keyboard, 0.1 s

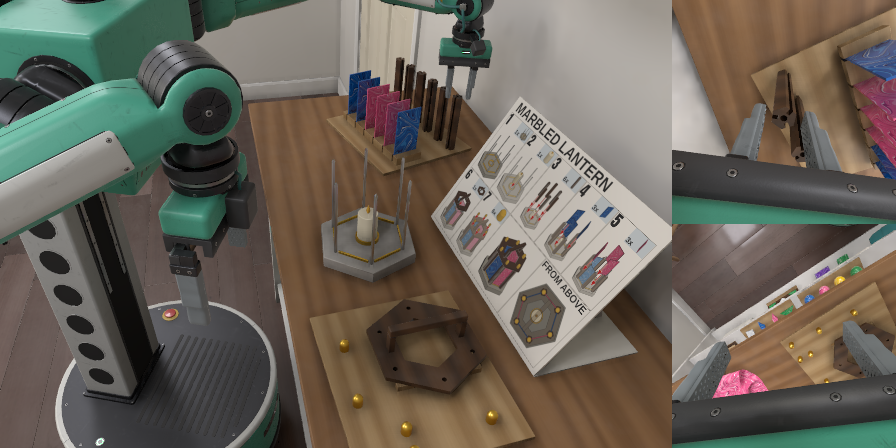R -122 418 438, 0 100 0, 18 0 98, 110. L 292 581 1220, 0 100 0, -99 0 13, 35. Base. Camera 740, 1 63 78, 100 -1 0

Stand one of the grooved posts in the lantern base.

L> f11
